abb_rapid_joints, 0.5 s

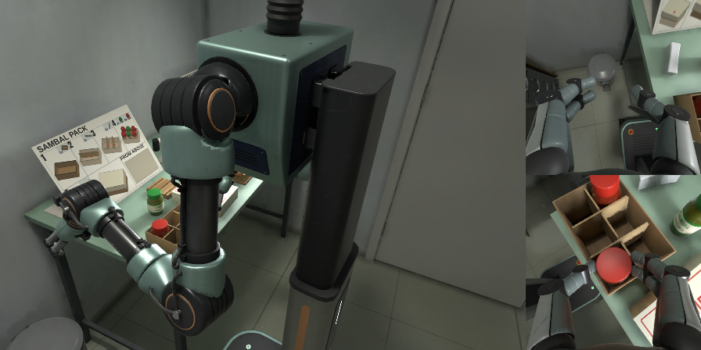R joints -24 1 111 35 -71 21, 349 -119 87, 28 53 -80, 89 -46 1, 47, tips 0 -32 145, 12 31 147, -12 32 146. L joints -15 14 122 14 -71 90, 461 263 186, 57 -8 -82, -14 -99 0, 50, tips 0 34 145, 12 -33 147, -12 -33 147. Torso joints 836. Base. Camera -262 647 847, 39 -75 -54, -87 -49 6
T_ROB_R: MoveAbsJ [-23.9,1.2,111.2,34.9,-70.9,21.0], vmax, fine, tool0;
T_ROB_R: g_MoveTo 46.5;
T_ROB_R: Set_thumb [0.0,-31.8,145.4];
T_ROB_R: Set_index [11.5,31.5,146.5];
T_ROB_R: Set_middle [-11.5,32.1,146.4];
T_ROB_L: MoveAbsJ [-15.1,13.9,122.4,14.0,-71.3,89.7], vmax, fine, tool0;
T_ROB_L: g_MoveTo 49.5;
T_ROB_L: Set_thumb [0.0,33.7,145.3];
T_ROB_L: Set_index [11.5,-32.7,146.5];
T_ROB_L: Set_middle [-11.5,-33.2,146.6];
Set_torso [836.0];
Set_base [0.0,0.0,0.0];

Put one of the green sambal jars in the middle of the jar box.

T_ROB_R: MoveAbsJ [-24.6,1.3,117.6,34.0,-75.6,24.5], vmax, fine, tool0;
T_ROB_R: g_MoveTo 49.3;
T_ROB_R: Set_thumb [0.0,-33.9,145.4];
T_ROB_R: Set_index [11.5,32.8,146.5];
T_ROB_R: Set_middle [-11.5,32.5,146.4];
T_ROB_L: g_MoveTo 50.0;
T_ROB_L: Set_thumb [0.0,33.9,145.3];
T_ROB_L: Set_index [11.5,-32.4,146.5];
T_ROB_L: Set_middle [-11.5,-33.6,146.6];
